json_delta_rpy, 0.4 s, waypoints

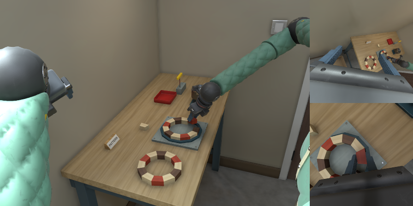R 630 -437 880, 47 -18 -87, -37 -93 0, 27. L 711 255 1271, 57 -49 -66, -39 -87 31, 110. Base. Camera 227 547 1539, 47 -75 -47, -86 -51 -5

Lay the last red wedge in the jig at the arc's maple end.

{"right": {"position": {"x": 1.7, "y": -2.0, "z": -18.9}, "rotation": {"roll": 0.0, "pitch": 0.1, "yaw": 0.5}, "grip": 0.42}, "left": {"position": {"x": 0.2, "y": 0.0, "z": -0.1}, "rotation": {"roll": 0.0, "pitch": 0.1, "yaw": 0.0}}}
